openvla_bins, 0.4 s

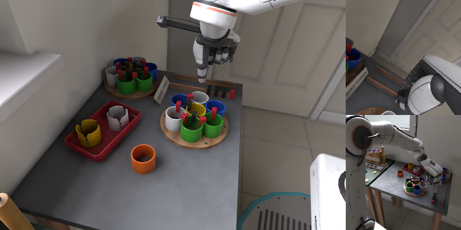R 93 -122 737, -3 70 71, 29 -68 68, 0, tips 22 50 176, 23 81 177, 9 63 91, -14 59 80, -31 59 73. Base. Camera 493, 5 -74 -67

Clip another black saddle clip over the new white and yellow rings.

116 165 82 128 128 128 0 128 128 128 128 128 128 128 128 128 128 128 128 128 128 128 128 128 128
